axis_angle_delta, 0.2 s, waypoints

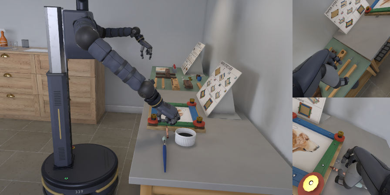R 443 -571 49, 8 30 -95, 96 -26 0, 10, tips 18 29 106, 18 64 108, 7 44 74, -10 40 66, -21 39 60. L 513 302 224, 1 0 -100, -82 57 -1, 28, tips 15 -17 125, 15 -77 126, 6 -43 74, -10 -40 66, -21 -39 60. Base. Camera 120 -1543 501, 20 93 -31, 98 -20 4

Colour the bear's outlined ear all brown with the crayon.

right position: 0.2 0.2 0.4; rotation: 0.99 -0.12 0.00 1.1; gripper: 1.0; thumb: 0.0 0.0 0.0; index: 0.0 0.0 0.0; middle: 0.0 0.0 0.0; ring: 0.0 0.0 0.0; little: 0.0 0.0 0.0
left position: 0.0 0.0 0.0; thumb: 0.0 0.0 0.0; index: 0.1 0.0 0.0; middle: 0.0 0.0 0.0; ring: 0.0 0.0 0.0; little: 0.0 0.0 0.0
base: 0.0 0.0 0.0
